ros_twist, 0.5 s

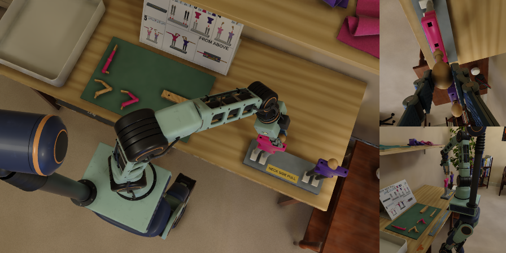R 326 -394 338, 1 -42 -91, 100 -1 1, 30. Base. Camera -48 -233 1481, 25 10 -96, 39 -92 0

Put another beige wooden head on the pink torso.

twist: {linear: {x: -0.003, y: -0.019, z: -0.018}, angular: {x: 0.04, y: 0.02, z: -0.02}}
gripper: {position: 0.000}
cmd_vel: {linear: {x: 0.000, y: 0.000}, angular: {z: 0.000}}
